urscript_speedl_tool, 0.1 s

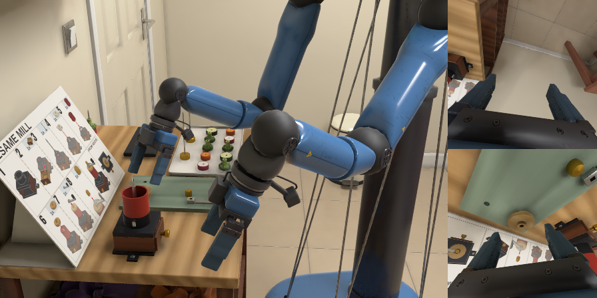R -212 662 1198, -35 86 -36, 72 0 -70, 80. L -27 544 739, -46 88 -7, 5 -5 -100, 94. Base. Camera 1592, 0 44 90, 100 1 0

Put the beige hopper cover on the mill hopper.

speedl(in_tool([-0.005, 0.009, 0.103, 0.00, 0.00, 0.00]), a=5) # right
rq_move(38) # right
speedl(in_tool([0.000, 0.000, 0.000, 0.00, 0.00, 0.00]), a=5) # left
rq_move(0) # left
set_base([0.000, 0.000, 0.00])
